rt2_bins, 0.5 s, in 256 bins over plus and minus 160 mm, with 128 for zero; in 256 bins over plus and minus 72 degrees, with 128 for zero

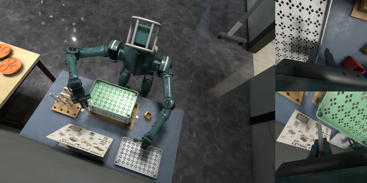R 551 -231 1006, 28 19 -94, -69 72 -6, 16. L 624 255 707, 0 -1 -100, -100 1 0, 26. Base. Camera 763 111 1949, -42 -3 -91, -30 95 10

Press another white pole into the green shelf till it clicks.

0 123 223 177 128 128 128 255 128 128 128 128 128 128 196 128 128 128
